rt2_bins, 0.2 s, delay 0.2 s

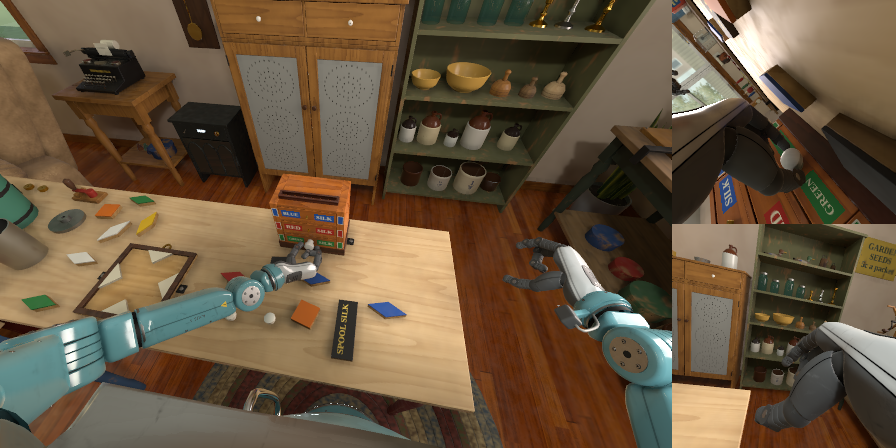R 452 -309 202, 51 43 -74, 85 -35 38, 41, tips 15 8 124, 15 85 125, 6 43 74. L 521 152 54, 98 3 -20, 1 99 17, 17, tips 15 -24 125, 15 -70 125, 6 -44 74. Base. Camera 121 12 651, 64 10 -76, 15 -99 0

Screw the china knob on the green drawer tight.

0 128 128 128 128 128 128 145 128 128 128 128 128 128 128 128 128 128 128 128 128 128 128 229 128 124 128 128 131 128 128 128 128 128 128 128
